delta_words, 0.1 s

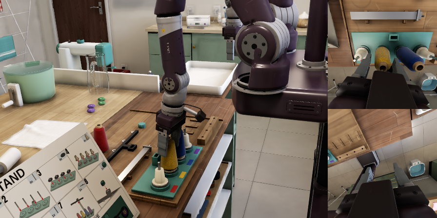R 273 372 1478, 0 100 -1, 52 1 86, 62. L -9 533 996, -12 99 8, 53 0 85, 62. Base. Camera 650, -2 38 93, 100 4 0

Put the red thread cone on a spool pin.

R right 0 L up 6 B500500500
